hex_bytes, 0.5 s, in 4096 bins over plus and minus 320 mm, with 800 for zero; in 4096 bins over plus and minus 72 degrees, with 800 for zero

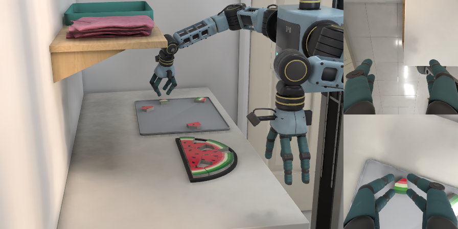R -52 542 1942, -15 94 30, 90 0 44, 25, tips 19 -20 131, 19 21 131, -19 20 131, -19 -20 131. L 243 440 946, 0 100 0, -12 0 99, 112, tips 19 66 131, 19 -66 131, -19 -66 131, -19 66 131. Base. Camera 602, -1 32 95, 100 2 0

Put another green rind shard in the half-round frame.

7FA802819800800800C75800800800800800800800800800800800800800800800800800800000800800800800800800800800800800800800800800800
